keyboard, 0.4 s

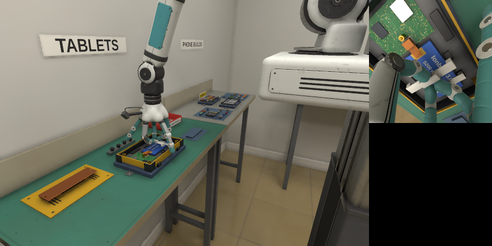R -109 345 729, 0 100 0, 46 0 89, 12, tips 0 -15 133, 101 -33 139, 8 11 133, -8 12 133, -93 -30 143. Base. Camera 401, 0 35 94, 100 -1 0

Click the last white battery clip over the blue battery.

> f2 s1 x12
